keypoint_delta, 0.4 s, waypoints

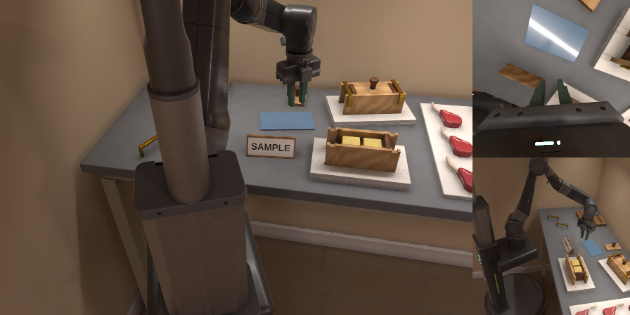R 146 570 957, 1 100 0, 92 -1 40, 24. Base. Camera 704, -3 63 78, 100 4 0

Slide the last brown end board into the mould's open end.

R378497586509499484486500516 B500500500
